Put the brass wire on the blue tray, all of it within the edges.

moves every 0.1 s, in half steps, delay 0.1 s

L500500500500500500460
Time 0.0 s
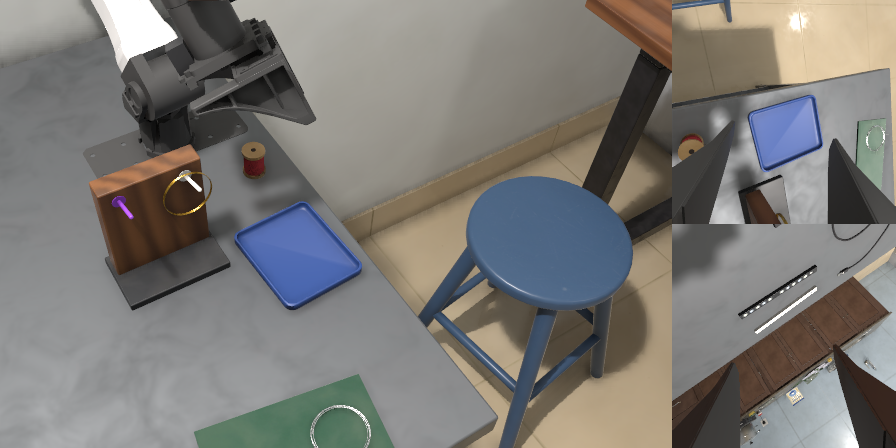C550 R357641284561567458578459547075 L497636402547585476523462411075

L492514497500498516460
L479536494499496538460
L464556489499494562480
L450566483495490579500
L441562472488488586500
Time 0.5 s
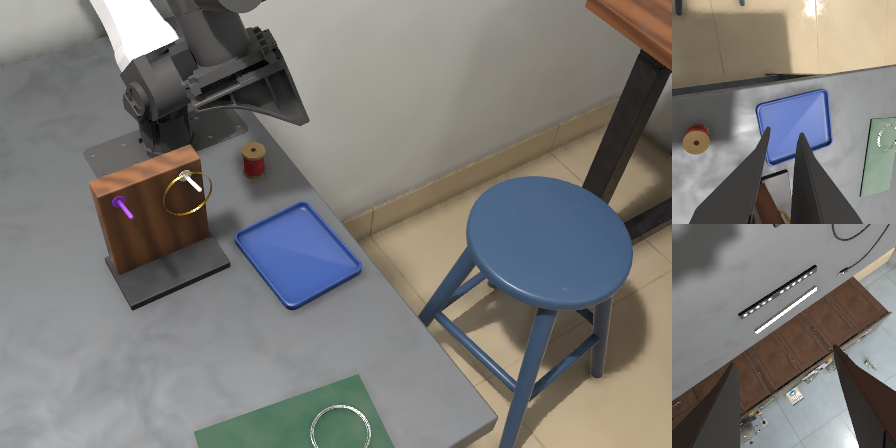C550 R357641284561567458578459547075 L496642402532593480534469411022

L434554465479486588500
L432542462472480589500
L435532459468474590500
L438516454463470588500
L445502447459466587500
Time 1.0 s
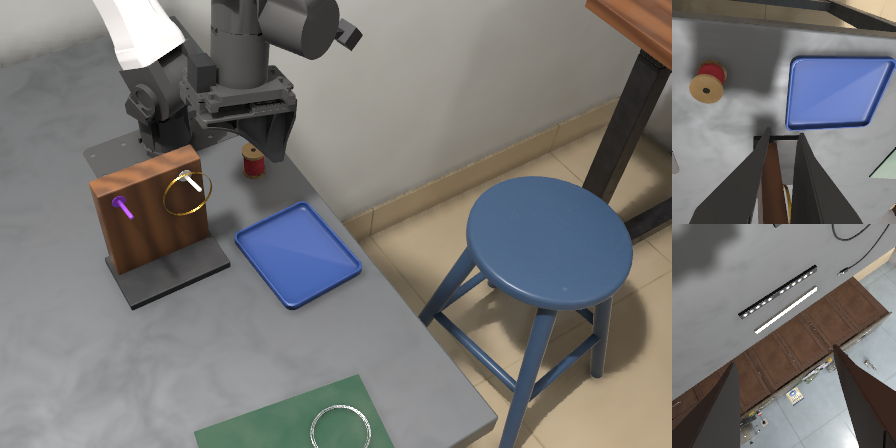C550 R357641284561567458578459547075 L488651399492596475554483417022

L454492445457464581500
L467484444459462574500
L476478446462466560500
L485474452466472546500
L492474461473480532500
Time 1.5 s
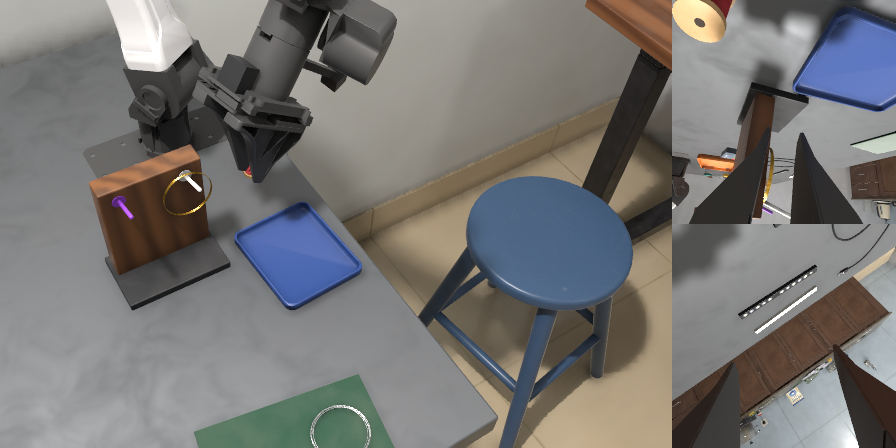C550 R357641284561567458578459547075 L482653392459578452575499434022

L495478473
hold
hold
L498488489
L487496485494502502500
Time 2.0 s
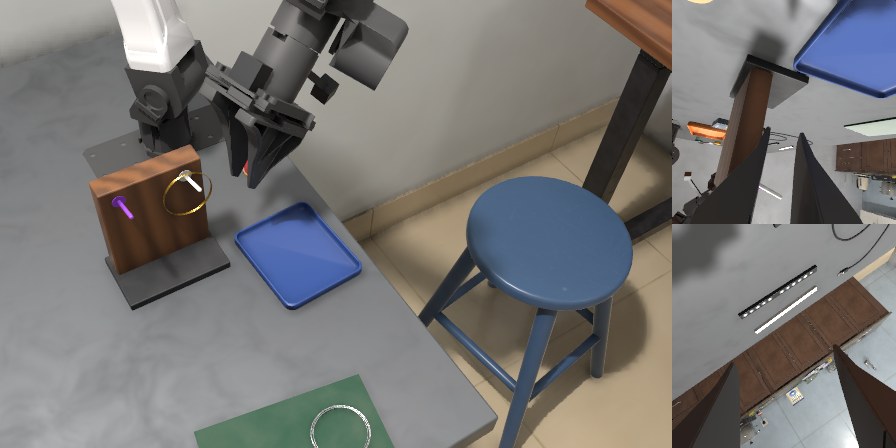C550 R357641284561567458578459547075 L481652390456571445579502438022

L474502480496506501500
L465504475496510501500
L458504473493512501500
L463502474493512501500
L472500474493512501500
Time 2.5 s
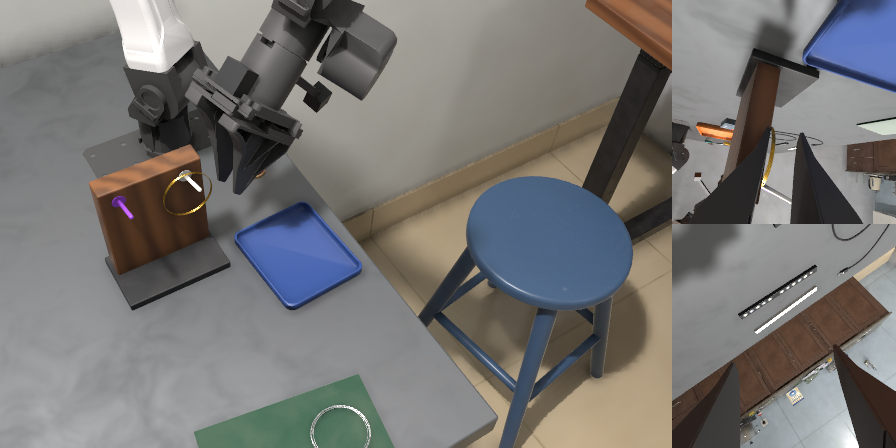C550 R357641284561567458578459547075 L477652387452570448575501433022

L478498472496512501500
L482498473496512501500
L486498478496510501500
hold
hold
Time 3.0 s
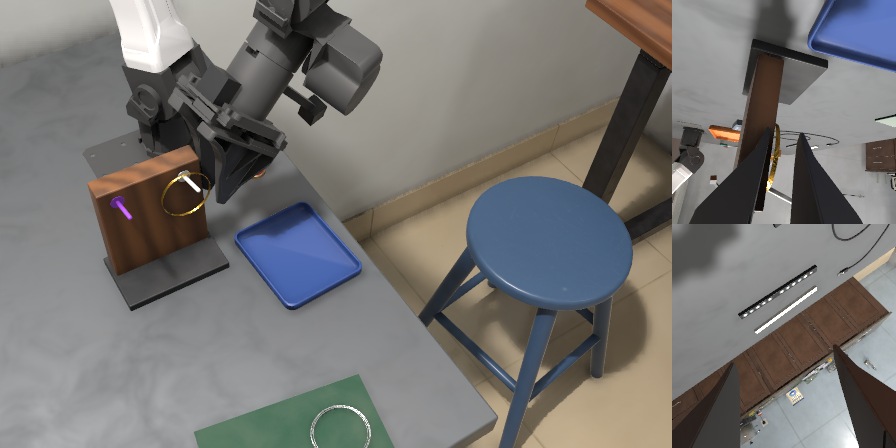C550 R357641284561567458578459547075 L473652384449570451569499427022

hold
L496488496496500501497
L497480500495502497500
L497480500495502497497
L497480500
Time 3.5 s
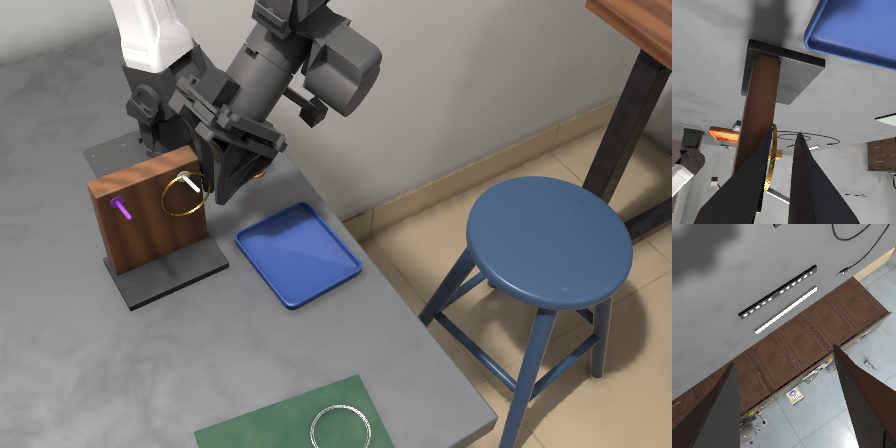C550 R357641284561567458578459547075 L474652384449570451568499427016

L497482500496502498497
hold
L499486499497502500497
hold
L499486499497500500497
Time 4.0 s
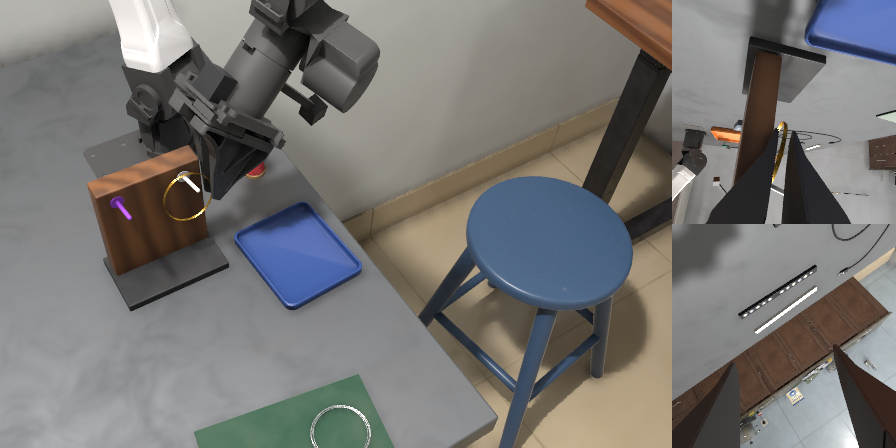C550 R357641284561567458578459547075 L474651384449571451568497427010

hold
L500488497496500498497
hold
L503486495496500498500
L504480489499498501500
L507472481500496506500
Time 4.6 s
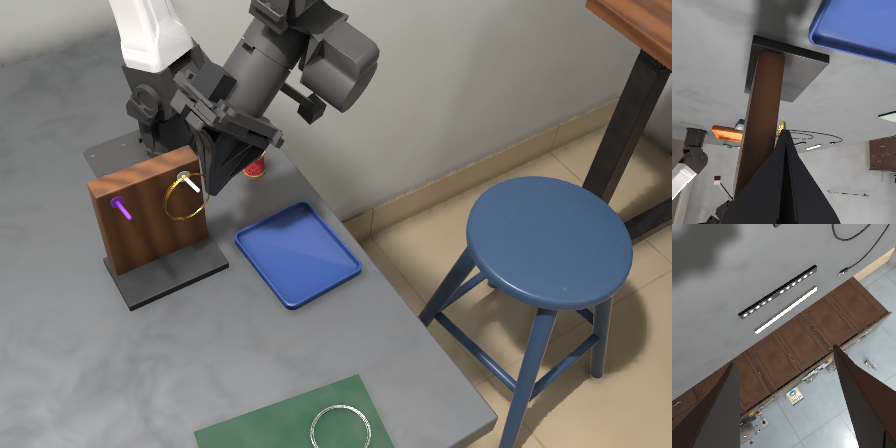C550 R357641284561567458578459547075 L473651384449570451568498426000

L525464465500492503500
L540464451498484504500
L548470439499474508500
L552478435501462513500
L554490447506450522500
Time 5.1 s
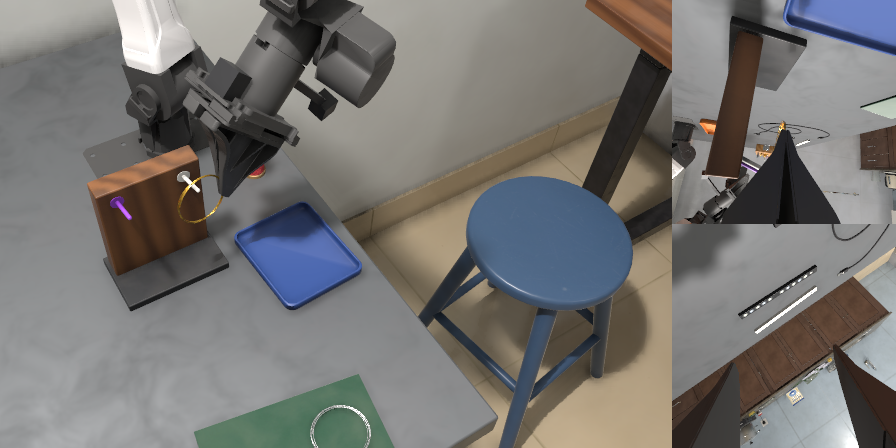C550 R357641284561567458578459547075 L478647379451571449571499430000

L552504465511442530500
L538520488519436542500
L525534507525432553500
L517538517528428558500
L512540519527428564500
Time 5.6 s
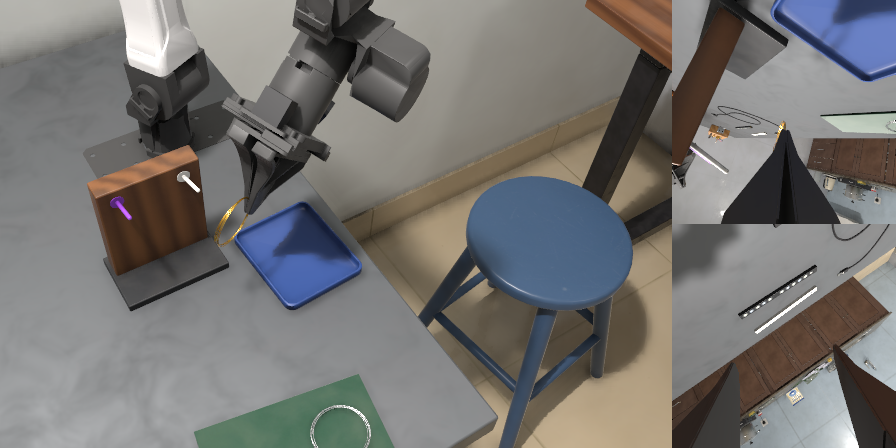C550 R357641284561567458578459547075 L485650377456568441588522459000

L506540519528428568500
L505536517527428570500
L506532516526430568500
L505528514526430568500
L506526513524430569500
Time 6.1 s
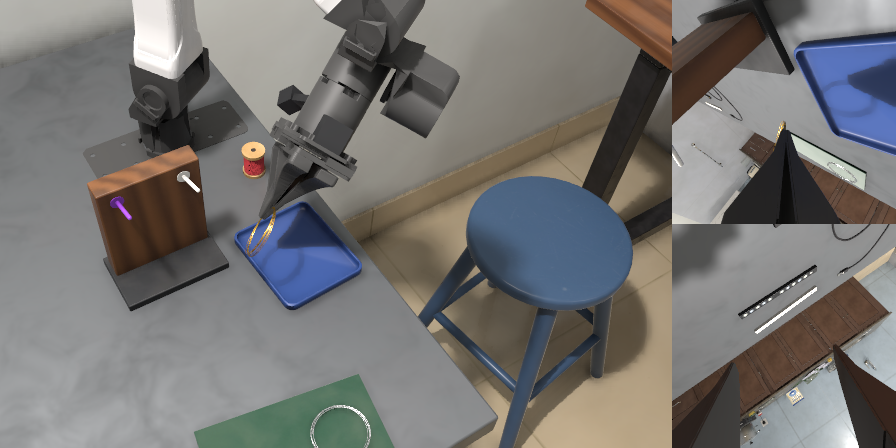C550 R357641284561567458578459547075 L487656382457563435583556499000

L505524512523430571500
L506522510521430572500
L505520509521432572500
L507518507518436569500
L507514505516442563500
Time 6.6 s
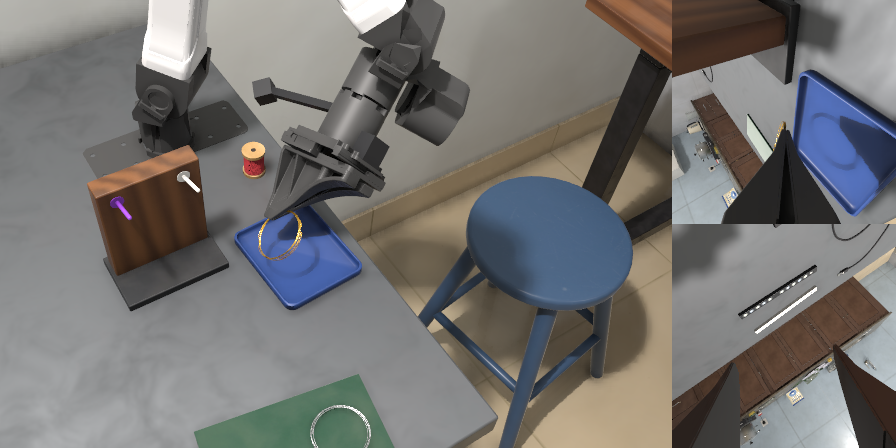C550 R357641284561567458578459547075 L489661385460557428550579535000

L507510502511452552500
L506506498509462540500
L504502496504474529500
hold
hold
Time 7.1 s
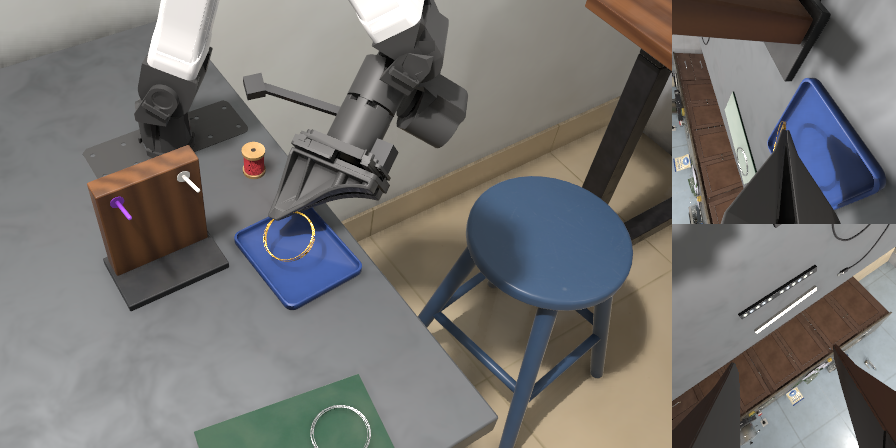C550 R357641284561567458578459547075 L490662386462554425525584548000

L500502494
L502504496
L503510497496496501500
L506520500495498497500
L508526501493500495500
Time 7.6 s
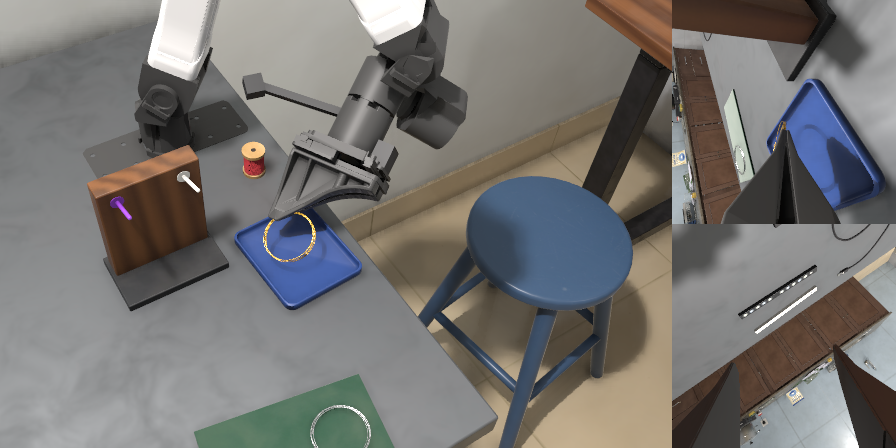C550 R357641284561567458578459547075 L490662386462554424523584548000

L511532501
L513534499
L511532498
L511524498
hold
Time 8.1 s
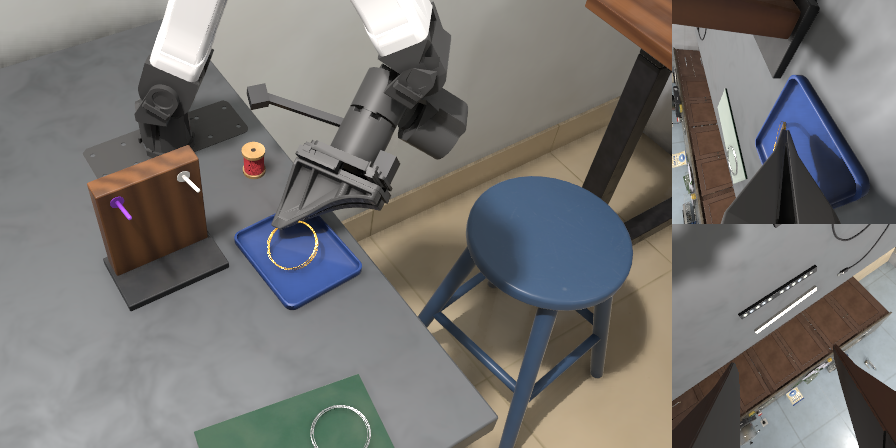C550 R357641284561567458578459547075 L491667386462553424524585547000

hold
hold
L506506498495498497518
hold
L506506498
hold
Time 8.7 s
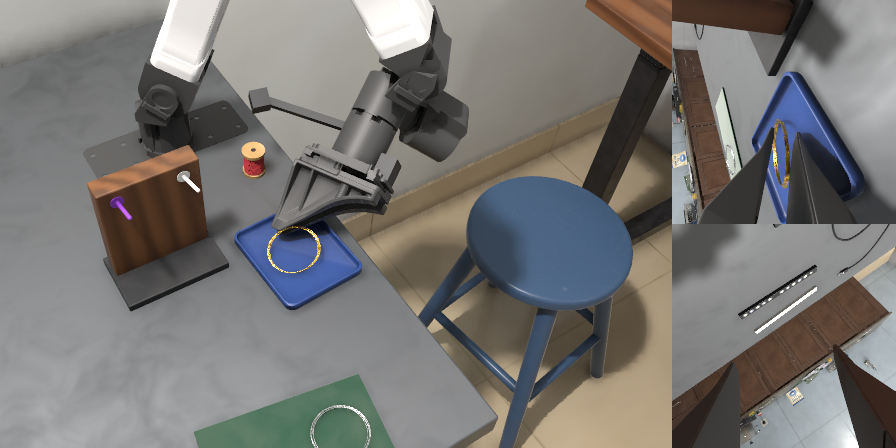C550 R357641284561567458578459547075 L491667386462553424525585547018

hold
hold
hold
L503502513499500499500
L504498529500502500500
L503494540501502501500
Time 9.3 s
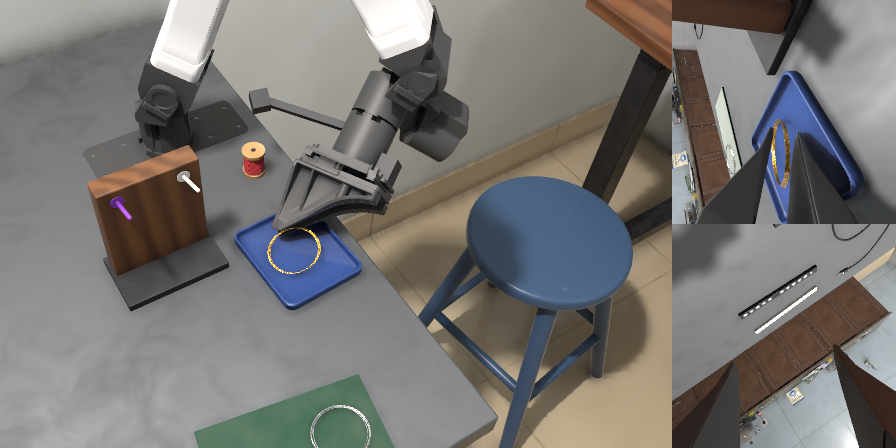C550 R357641284561567458578459547075 L491667387463553424526584547018

L500488545
L502470541503504500500
L501454537
L500454527
hold
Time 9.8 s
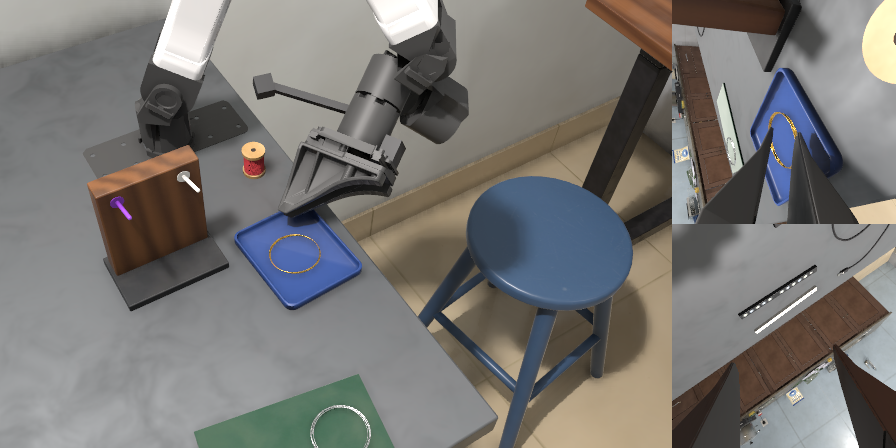C550 R357641284561567458578459547075 L493664392464553424524585547018

L498472513502504496500
hold
L499488508
L502486509503502495540
L501466507514502495540
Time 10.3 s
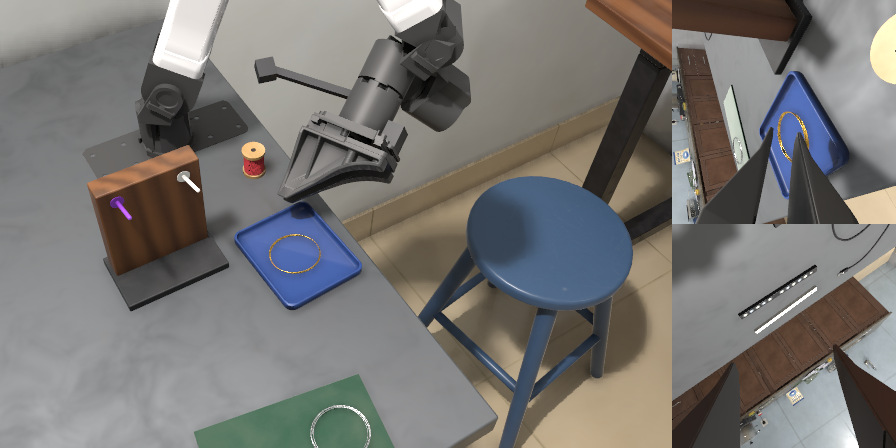C550 R357641284561567458578459547075 L492661393463553424524585547018

L502440506526502493540
L499416508536500489522
L498402510540498488500
L491420511534496494500
hold
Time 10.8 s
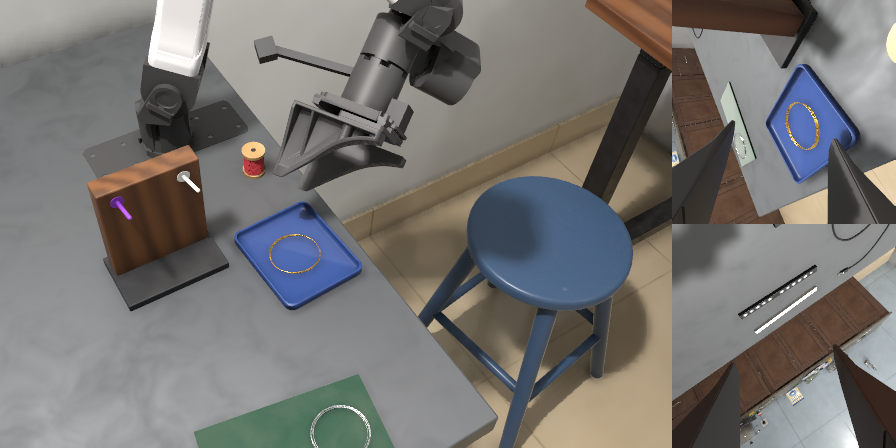C550 R357641284561567458578459547075 L494652394468564431533576556075

L484474512518496508500
hold
hold
hold
hold
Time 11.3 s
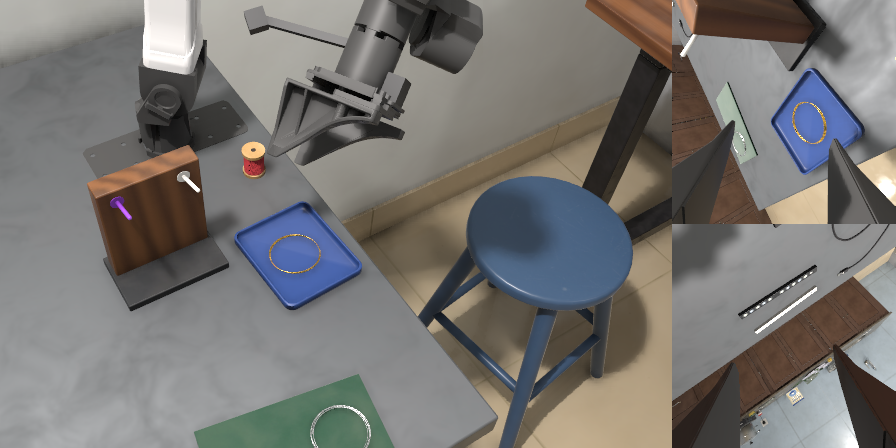C550 R357641284561567458578459547075 L492648395468569435530573562075

hold
hold
hold
hold
hold
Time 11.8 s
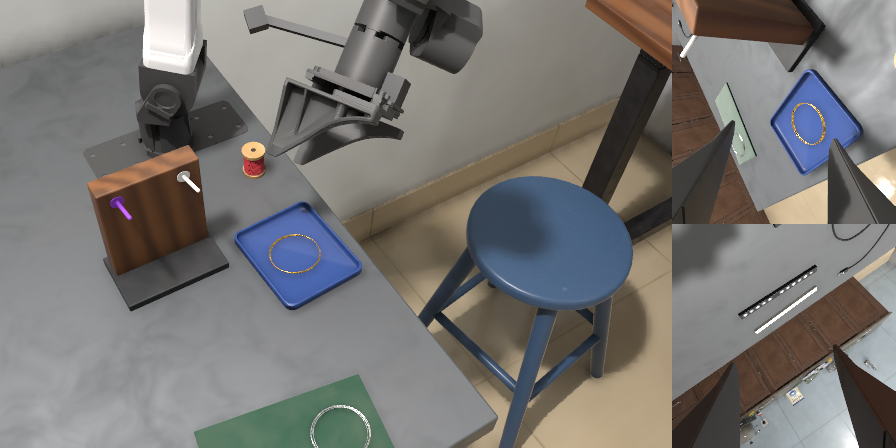C550 R357641284561567458578459547075 L492648395468569435530573562075

hold
hold
hold
hold
hold
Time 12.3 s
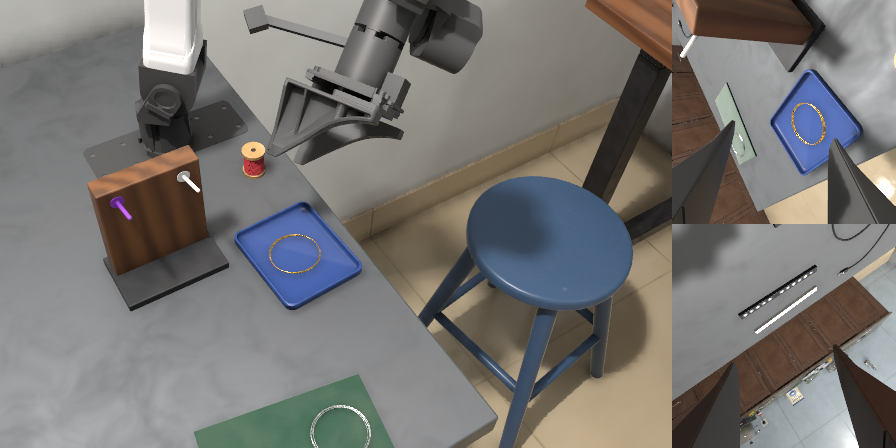C550 R357641284561567458578459547075 L492648395468569435530573562075

done
